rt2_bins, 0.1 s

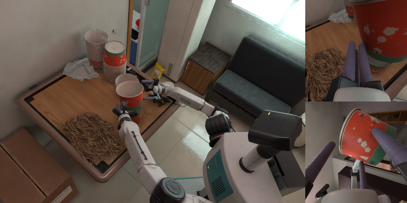R 441 -569 246, 84 39 39, 55 -49 -68, 105. L 572 -473 207, 19 -90 -39, -96 -26 13, 11. Camera 596 276 1278, -17 -58 -79, -99 10 14

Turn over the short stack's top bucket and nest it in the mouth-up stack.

0 127 129 126 118 123 128 25 128 128 125 128 128 128 229
